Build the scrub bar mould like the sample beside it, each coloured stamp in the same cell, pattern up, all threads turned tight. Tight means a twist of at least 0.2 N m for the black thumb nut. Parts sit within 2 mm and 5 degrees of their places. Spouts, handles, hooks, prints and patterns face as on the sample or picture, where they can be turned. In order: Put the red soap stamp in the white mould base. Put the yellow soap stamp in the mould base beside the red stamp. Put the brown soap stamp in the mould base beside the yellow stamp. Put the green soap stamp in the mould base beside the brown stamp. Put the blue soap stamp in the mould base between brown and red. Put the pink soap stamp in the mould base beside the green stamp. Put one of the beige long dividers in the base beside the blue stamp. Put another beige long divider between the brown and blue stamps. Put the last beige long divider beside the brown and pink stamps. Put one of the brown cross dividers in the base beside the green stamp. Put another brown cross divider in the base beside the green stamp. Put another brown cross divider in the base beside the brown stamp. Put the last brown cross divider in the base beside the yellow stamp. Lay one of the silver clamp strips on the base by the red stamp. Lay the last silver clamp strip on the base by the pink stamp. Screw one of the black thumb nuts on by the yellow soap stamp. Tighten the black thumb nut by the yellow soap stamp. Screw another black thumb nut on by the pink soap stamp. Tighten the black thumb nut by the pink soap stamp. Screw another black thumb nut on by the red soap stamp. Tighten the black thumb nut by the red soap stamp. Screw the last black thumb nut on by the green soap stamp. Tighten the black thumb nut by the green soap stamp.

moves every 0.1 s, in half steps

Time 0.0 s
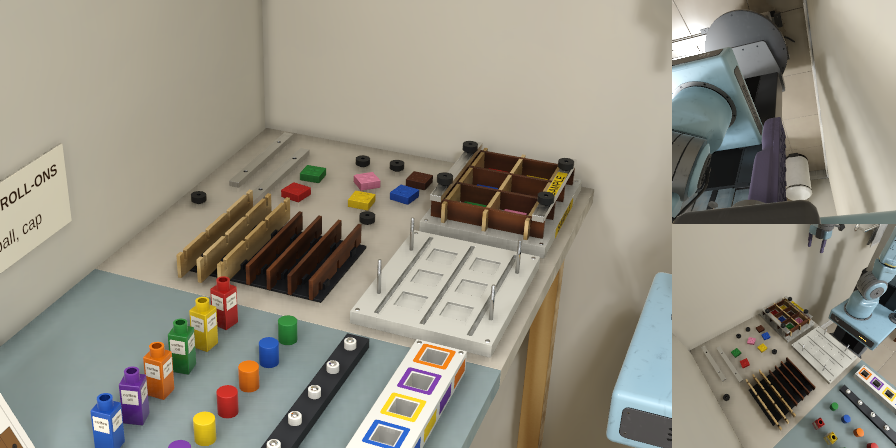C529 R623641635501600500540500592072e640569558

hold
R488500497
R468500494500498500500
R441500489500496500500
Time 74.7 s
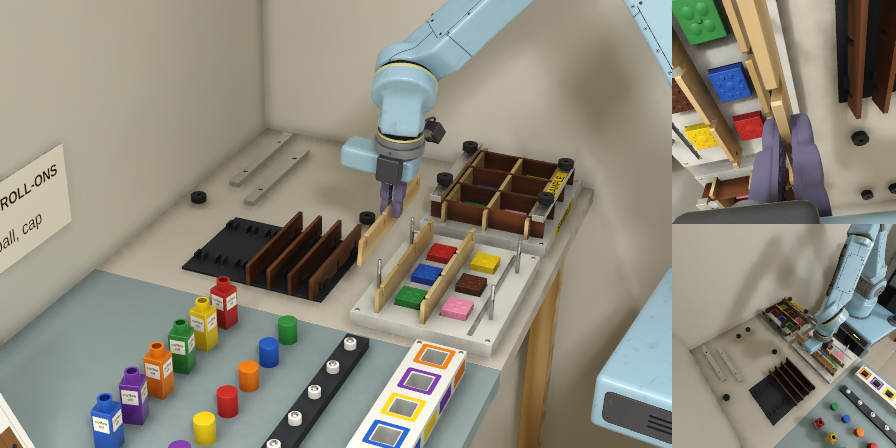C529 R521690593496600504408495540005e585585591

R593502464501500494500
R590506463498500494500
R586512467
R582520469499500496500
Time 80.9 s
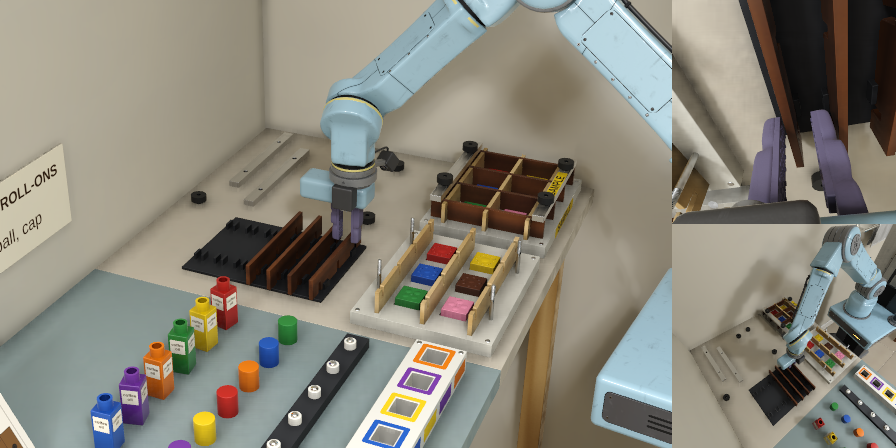C529 R504711612501600500408501540018e566607607

R498512501
hold
hold
hold
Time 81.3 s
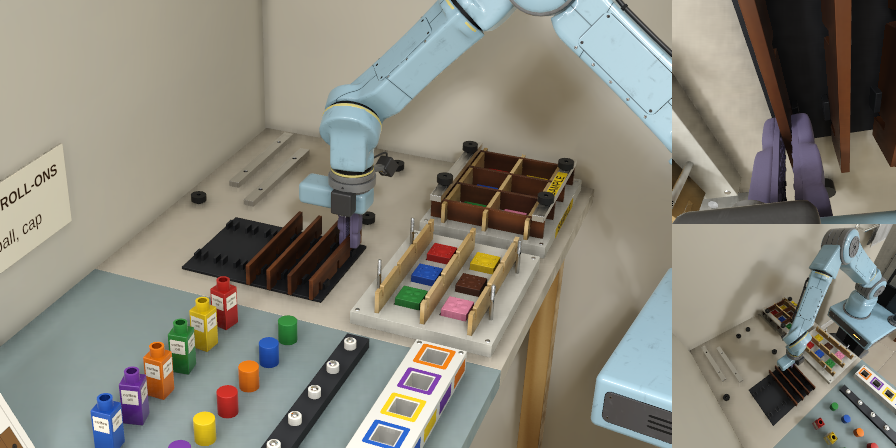C529 R504712612501600501408501540005e566608607

hold
R500496500
R500480500
R500460497
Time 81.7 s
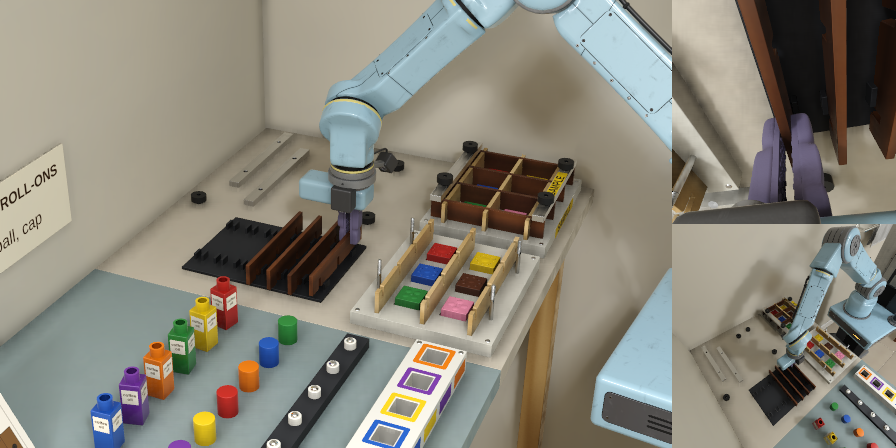C529 R504709612501600501408501540005e566607607

R509436488500510500500
R518422474500522500500
R532428450500540500500
R544448433500554500500
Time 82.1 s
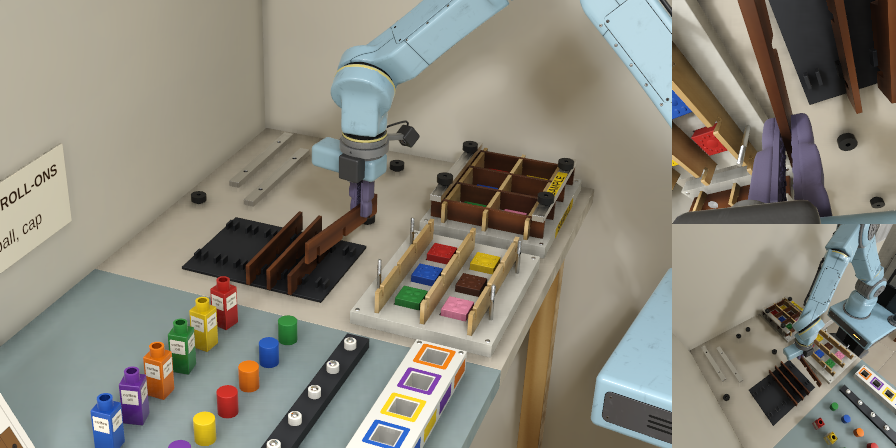C529 R509695604500600501419500559005e573596600

R551468425500562500500
R552480423499564498500
R553490421499566498500
R552498423500566500500
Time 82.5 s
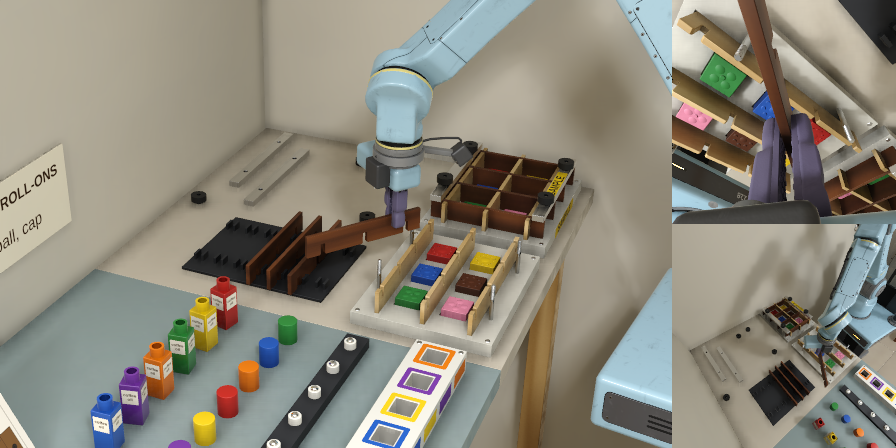C529 R520691587500600500456500590005e581586586

R552500423500566500500
R553502421499566498500
R553506424499564498500
R553508424500564500500
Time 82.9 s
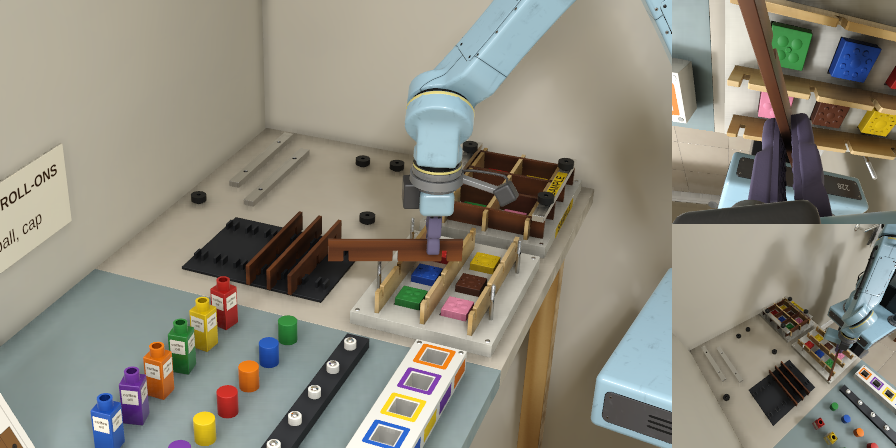C529 R532692570500600500504500600005e586581574

R548514431500558500500
R542520437500552500500
R529524455499538498500
R516526475499524498500
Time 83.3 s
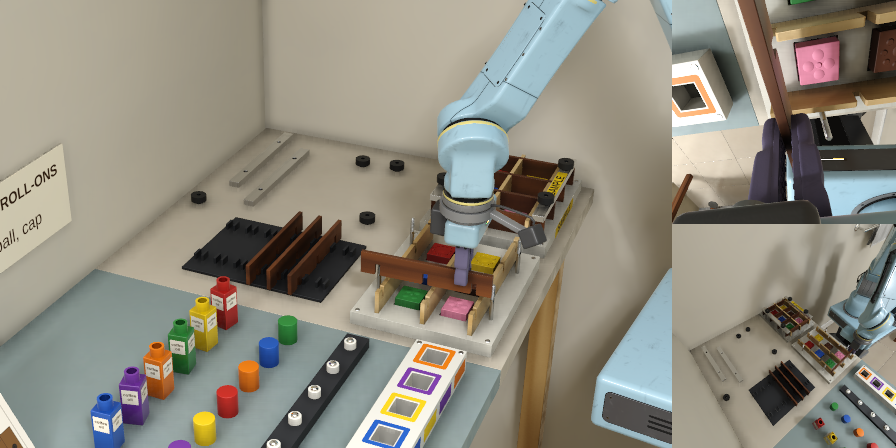C529 R539696559500600500537500593005e588579565

R507518492
hold
hold
hold
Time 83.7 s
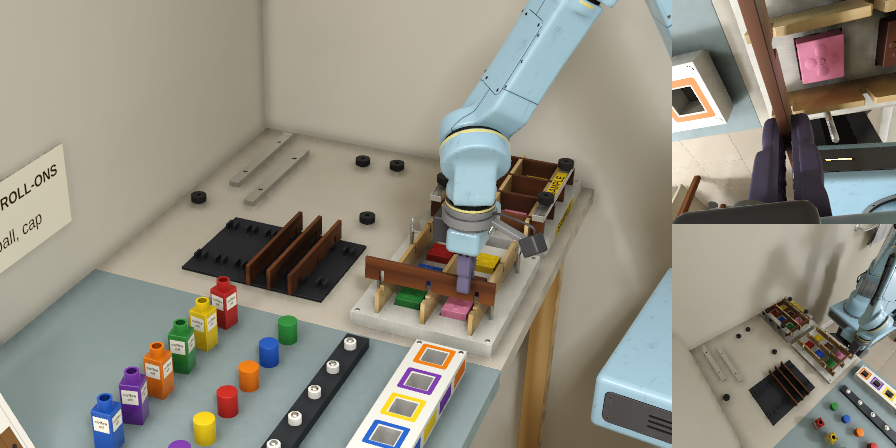C529 R540698558501600500539500592005e587580564

R499514498
R497528500
R497532500
R498528501
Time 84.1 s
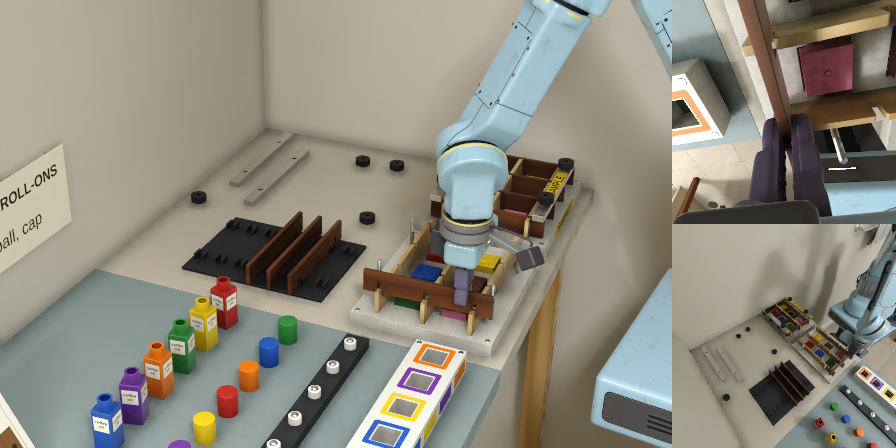C529 R540703558501600500539500592005e583582564

R500524500
R500520500501502502500
R501520502
R500520500500500500500
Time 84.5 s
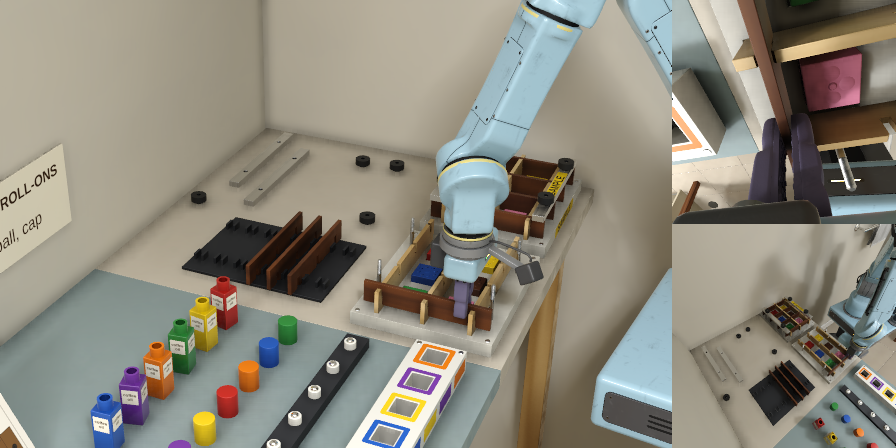C529 R540708558500600500540500592005e579584563

R500512500
R500504500
hold
hold
R500502500500500500512
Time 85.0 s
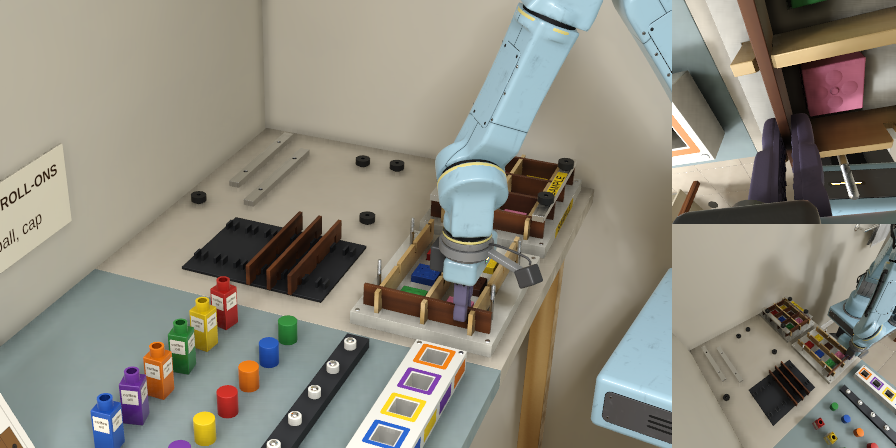C529 R540708558500600500540500592005e578585563

hold
R500502500
hold
R499490498
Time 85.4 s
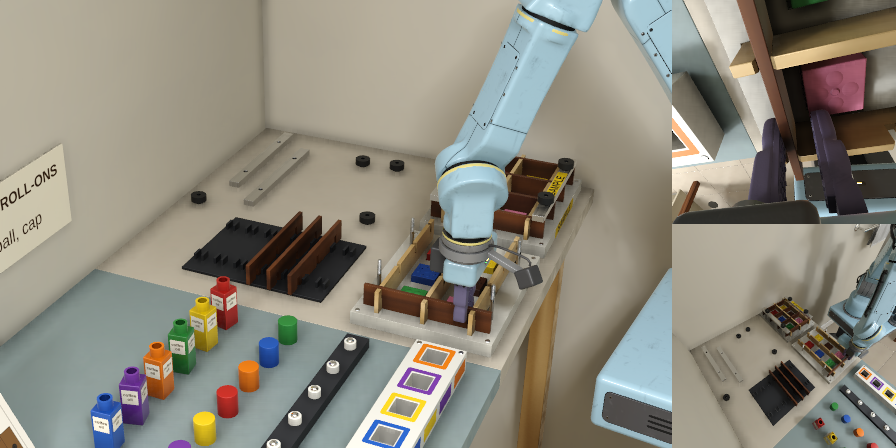C529 R540709558500600500540500592018e577585563

R497474492
R492452499500494500500
R485432514500486500500
R475432539500472500500
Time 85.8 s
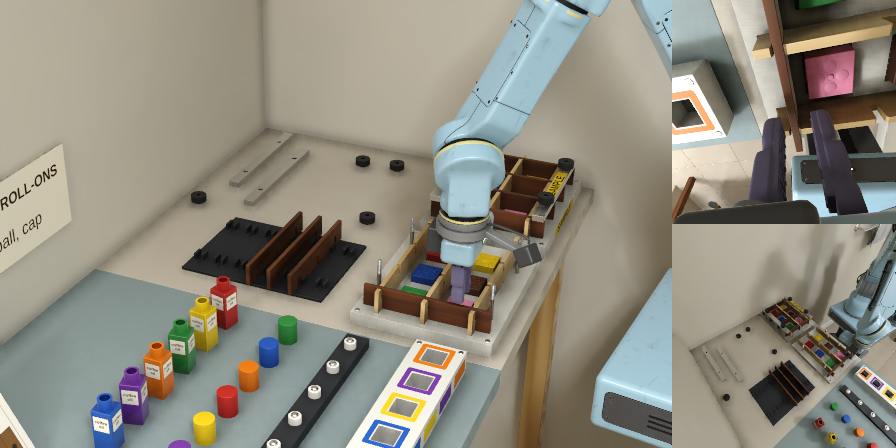C529 R538699559500600500535500594018e584581565

R459450562500454500500
R447470579500442500500
R443484584500438500500
R445492585500436500500
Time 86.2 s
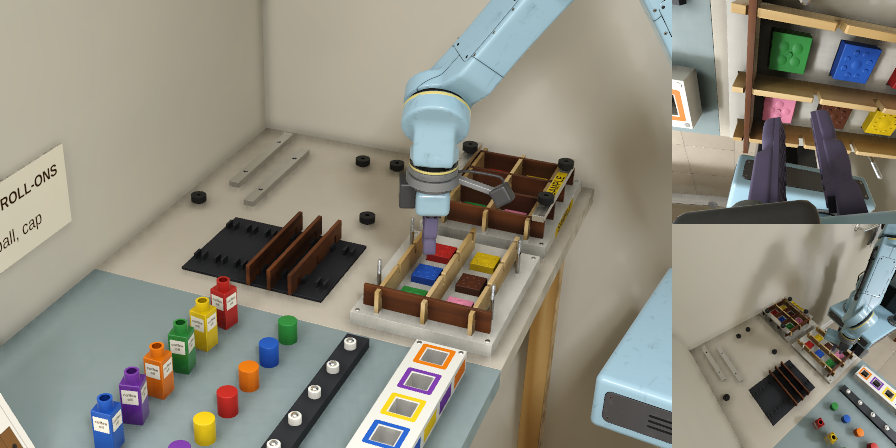C529 R528691574500600500496500600018e585582575

R445496585500436500500
R446498584500438500500
R443500584501436502500
R443504584501436502500
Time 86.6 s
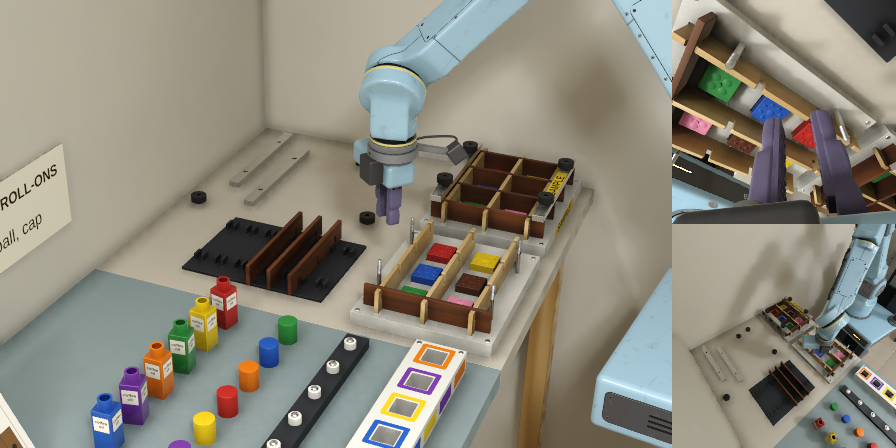C529 R516691593501600500450500587018e579588589

R448508580500440500500
R452514575500444500500
R454520571501448502500
R459532562500454503500
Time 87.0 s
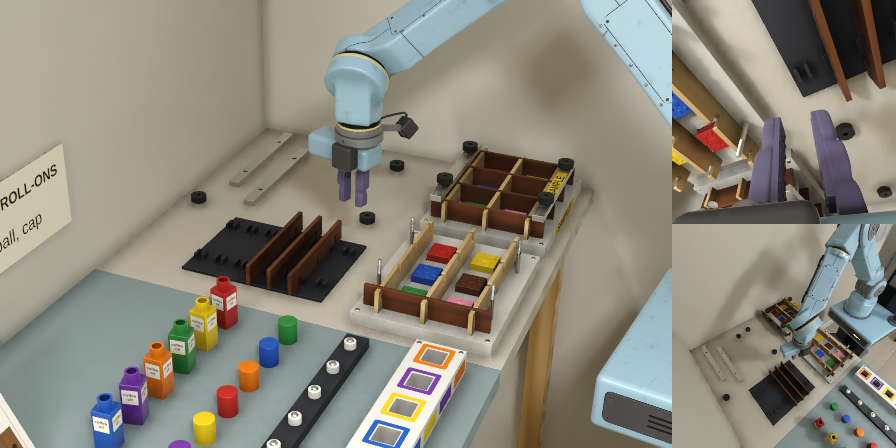C529 R505693610501600501419500558018e573598601

R468544550500462500500
R476546534500474500500
R488540517500486500500
R495528506
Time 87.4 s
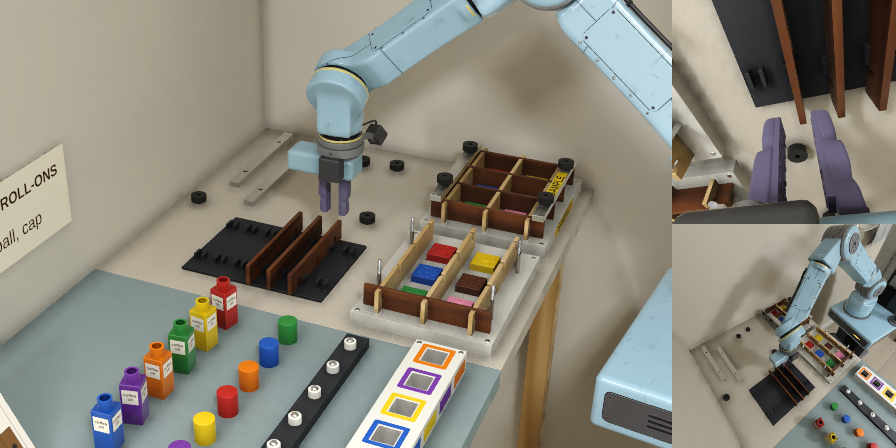C529 R500703618501600500408501540018e567607608

R498514501
hold
hold
hold
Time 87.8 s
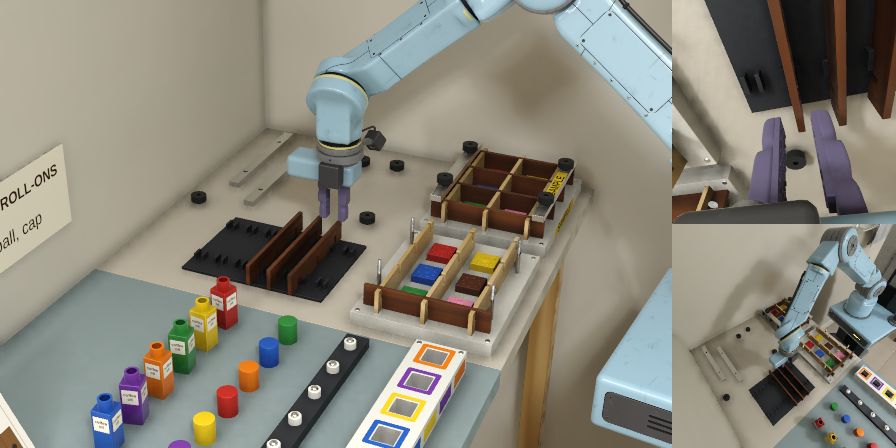C529 R500704618501600500408501540018e567608608

R493508490
R487518483
R486526485
R492528493
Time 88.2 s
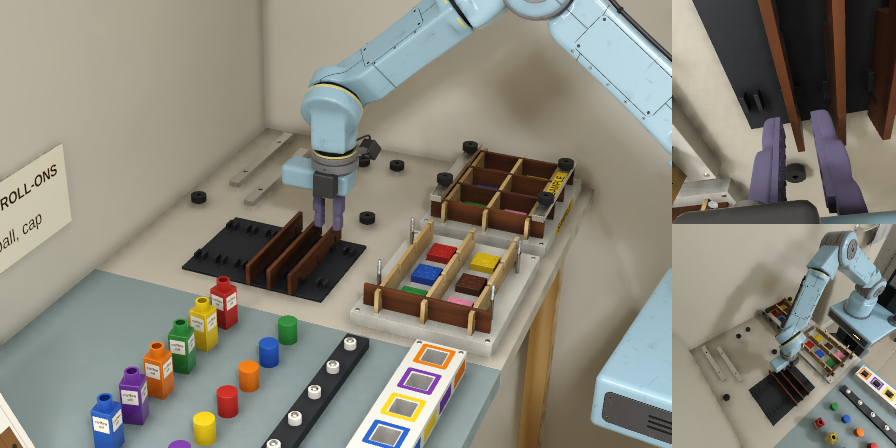C529 R497708615501600500408501540018e564610608

R495526496
R496522498500498500482
R498512501
hold
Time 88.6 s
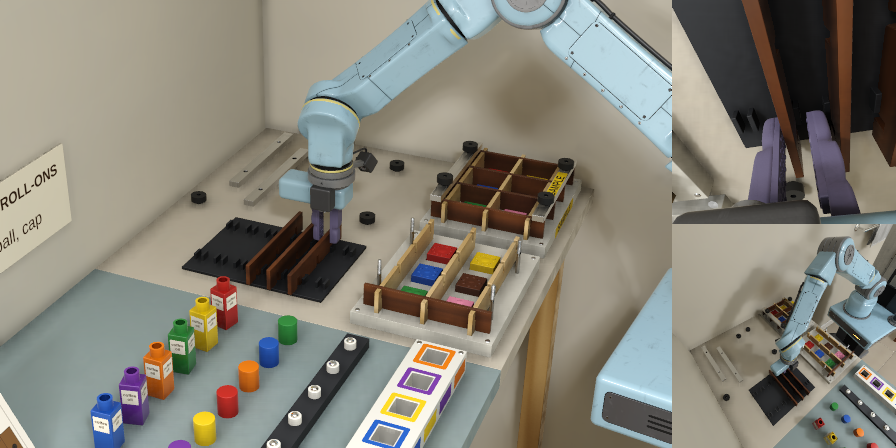C529 R497712615501600500408501539010e562613608

hold
R500500500
hold
R500496500
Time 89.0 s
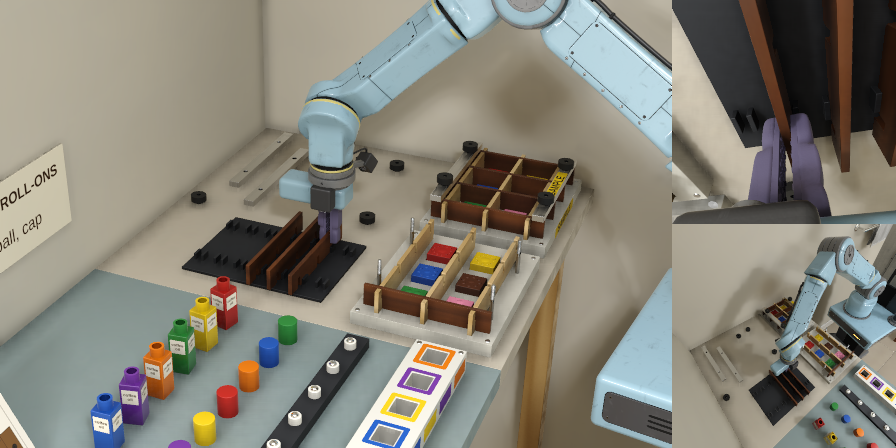C529 R497712615501600500408501539005e562613608

R500480500
R503460498500504500500
R523444480500522500500
R547444459500542500500
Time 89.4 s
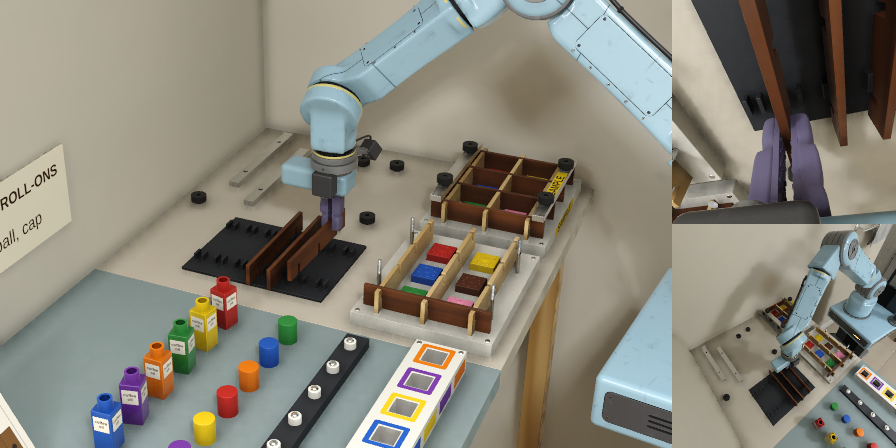C529 R498705614501600500411500545005e565607606

R564456446500558500500
R575476440500566500500
R577488436500568500500
R577492436499568498500
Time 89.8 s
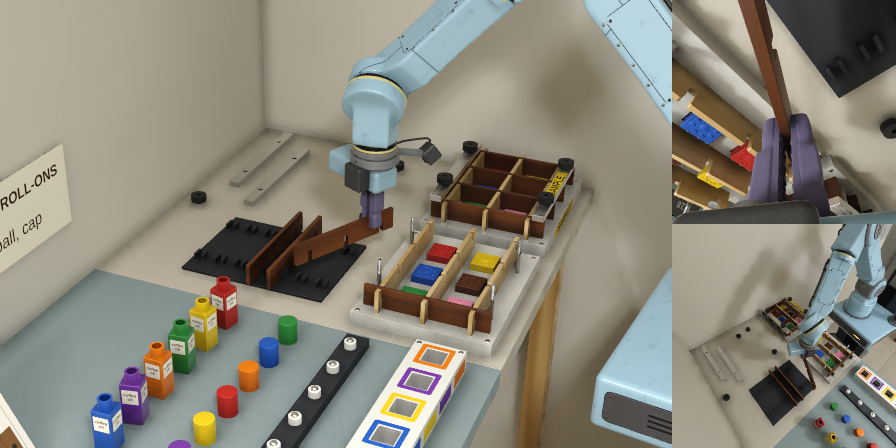C529 R513698601500600501441499580005e575593594

R577498436499570498500
R575500437500570500500
R577498436502570499500
R575498437499566498500
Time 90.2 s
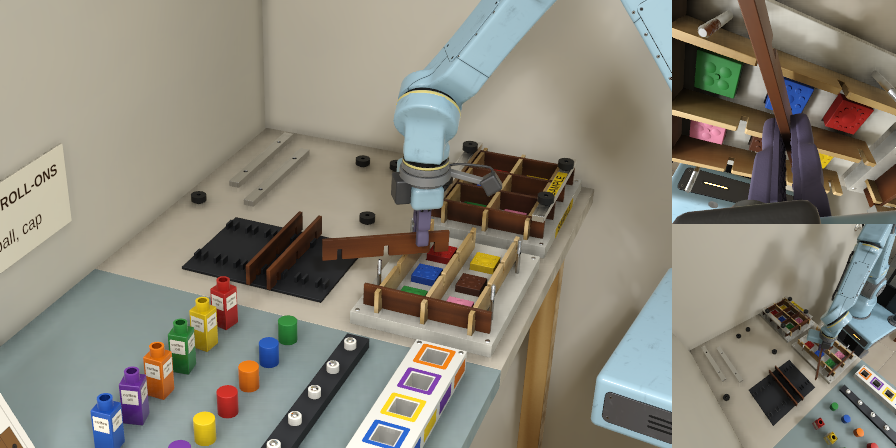C529 R530698587500600501489499599005e582584582

R574500438499566498500
R569500445500562500500
R553500457500548500500
R537500469499534498500
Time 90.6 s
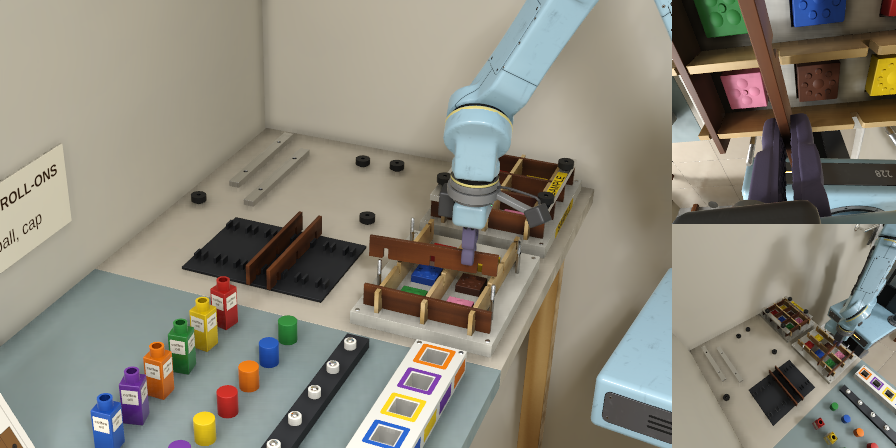C529 R544697575500600501532499595005e590579572

R516500485499518498500
R505500496
hold
hold
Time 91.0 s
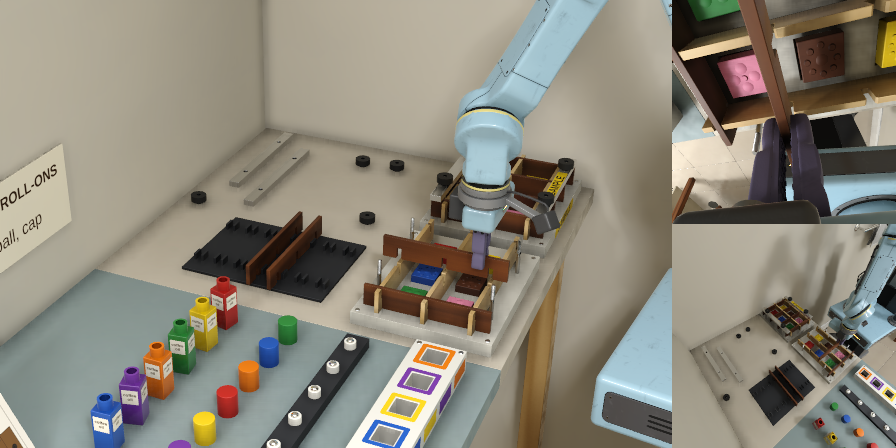C529 R547698573501600500540500592005e591578570

R499514498
R497528500
R498530501
R500526500
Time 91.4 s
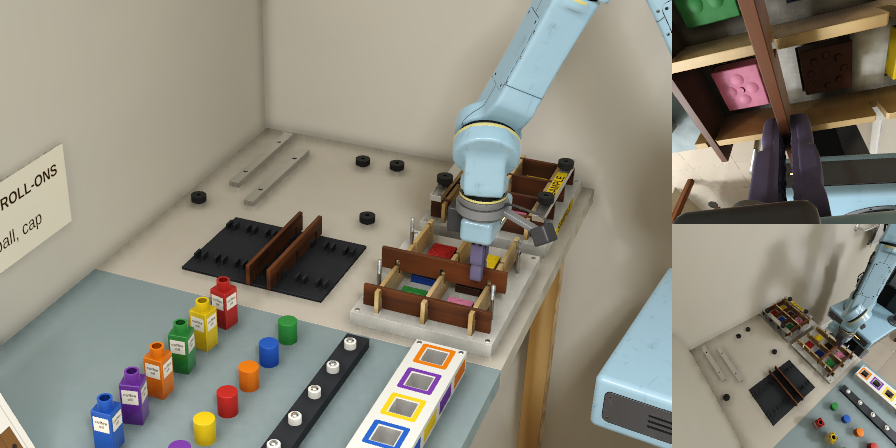C529 R546703573501600500540500592005e587580571

R500522500501500502500
R500520500
R500520500
R500520500
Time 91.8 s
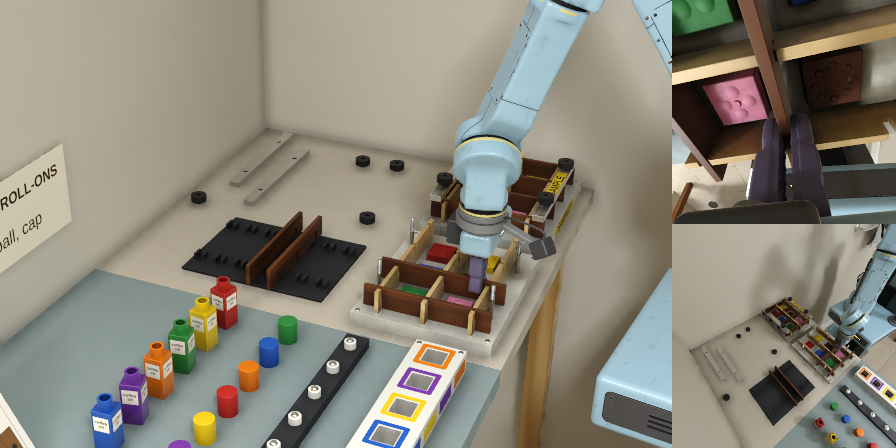C529 R546707573500600501540499592005e582582571

R500512500
hold
hold
hold
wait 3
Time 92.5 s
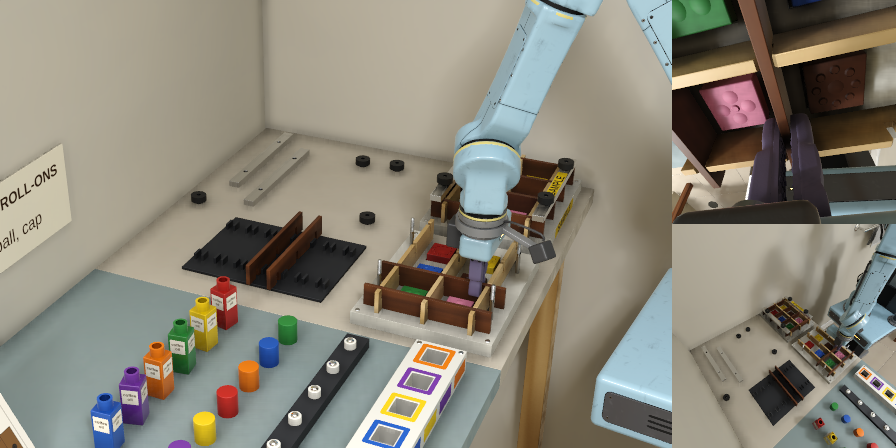C529 R546708573500600501540499592005e581583571

R500502500500500500512
hold
hold
hold
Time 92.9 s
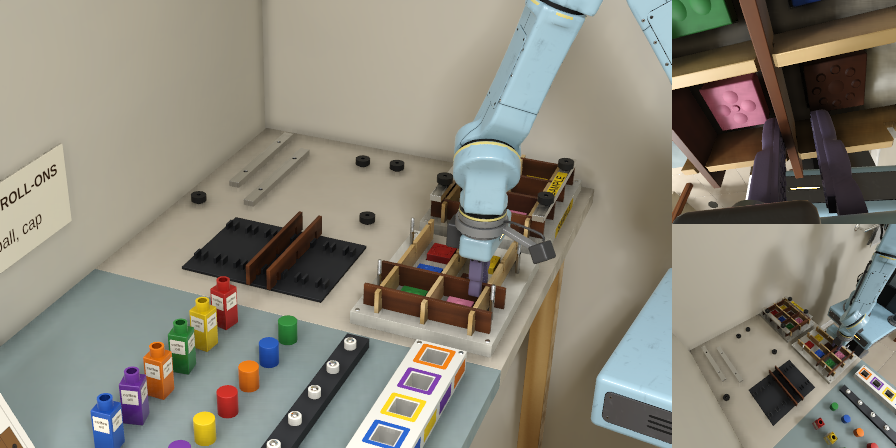C529 R546708573500600501540499592018e581583571

R499492498
R498476494
R492454499500494500500
R480434510500486500500
